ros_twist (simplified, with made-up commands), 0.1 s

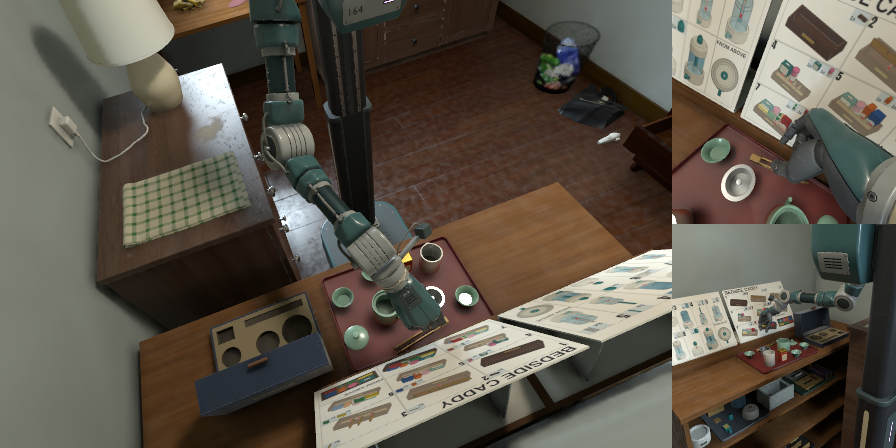R 635 -75 125, -5 34 -94, 99 16 0, 15, tips 15 26 125, 15 68 126, 6 44 74, -10 40 66, -22 39 60. Base. Camera 884 -289 902, -58 10 -81, 33 94 -11

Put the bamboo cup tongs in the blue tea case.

twist: {linear: {x: 0.003, y: 0.008, z: -0.181}, angular: {x: 0.00, y: 0.00, z: 0.00}}
gripper: {position: 0.015}
thumb: {thumb_x: 0.000, thumb_y: 0.000, thumb_z: 0.000}
index: {index_x: 0.000, index_y: 0.000, index_z: 0.000}
middle: {middle_x: 0.000, middle_y: 0.000, middle_z: 0.000}
ring: {ring_x: 0.000, ring_y: 0.000, ring_z: 0.000}
little: {little_x: 0.000, little_y: 0.000, little_z: 0.000}
cmd_vel: {linear: {x: 0.000, y: 0.000}, angular: {z: 0.00}}
